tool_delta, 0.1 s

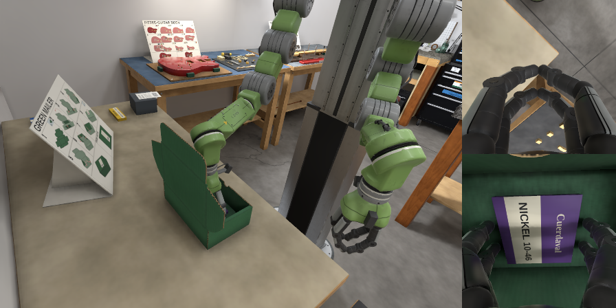R -26 593 576, 0 100 1, 63 0 -77, 117, tips 18 -67 147, 18 66 147, -18 67 147, -18 -67 146. L 320 482 389, 0 100 0, 98 0 -22, 0, tips 19 5 146, 18 -8 146, -18 -8 146, -18 5 146. Base. Camera 611, 5 56 83, 100 -9 0

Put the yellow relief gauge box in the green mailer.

R500500484500500500501t500500500i500501501m500500500r500500500 L500500500t500497499i500504498m500504498r500497498 B500500500
